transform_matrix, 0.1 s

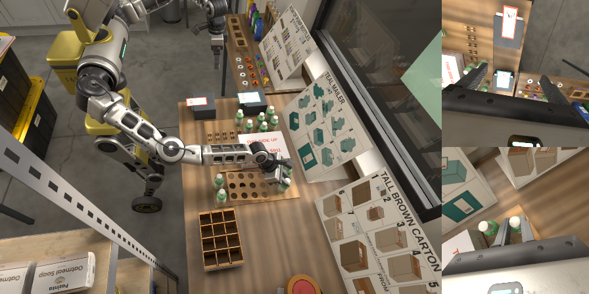R 704 -413 104, 64 -19 -74, -28 -96 0, 21. L 455 97 294, 0 0 -100, 0 100 0, 110. Base. Camera 388 -794 948, 7 54 -84, 100 -7 4
right matrix: 0.710 -0.282 0.645 0.704 -0.208 -0.959 -0.190 -0.413 0.672 0.001 -0.740 0.104; gripper: 0.021
left matrix: -1.000 -0.002 0.000 0.455 -0.002 1.000 0.000 0.097 0.000 0.000 -1.000 0.294; gripper: 0.110
base: 0.000 0.000 0.000

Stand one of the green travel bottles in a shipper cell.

right matrix: 0.711 -0.283 0.644 0.704 -0.209 -0.959 -0.190 -0.413 0.672 0.000 -0.741 0.107; gripper: 0.015
